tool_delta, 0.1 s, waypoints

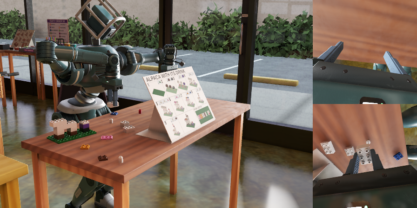R -208 398 1610, 1 100 1, -66 0 75, 30. L 78 386 2041, -1 100 1, -64 0 -77, 110. Base. Camera 503, 0 24 97, 100 -1 0

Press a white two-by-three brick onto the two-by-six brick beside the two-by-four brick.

R551492490500501506470 L500500500500501500500 B499500500
